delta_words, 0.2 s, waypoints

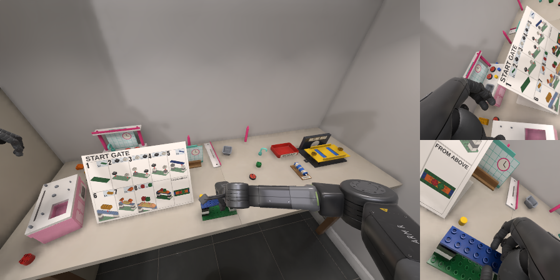R 42 603 360, -5 100 -2, -19 1 98, 16, tips 17 25 107, 17 67 108, 6 45 63, -10 43 56, -22 41 51. L -596 301 313, 0 100 0, -48 0 -88, 48, tips 15 -15 124, 24 -78 125, 6 -78 125, -10 -41 66, -21 -39 59. Base. Camera 1484, 0 60 80, 100 0 0

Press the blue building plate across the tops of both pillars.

R left 1 down 5 away 1 tipnear 2 tipleft 4 close 15t501504498i501493498m500500500r500500500l500500500 L right 0 close 1t500500500i500501500m500500500r500500500l500500500 B500500500
